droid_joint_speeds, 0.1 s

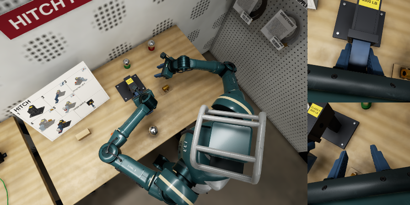R joints 39 52 -31 122 -124 82 23, 494 -217 142, 57 26 -78, 42 -91 0, 49. L joints 81 14 -90 103 -134 80 76, 495 -44 97, 56 -16 -81, -27 -96 0, 32. Torso joints 404. Base. Camera 174 214 1179, 20 -25 -95, -76 -65 1

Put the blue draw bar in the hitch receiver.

[0.02, -0.02, -0.01, 0.00, -0.01, 0.02, 0.01, 0.55, 0.00, -0.01, -0.01, 0.00, -0.01, 0.02, 0.03, 0.52, -0.001, 0.000, 0.000, 0.00]
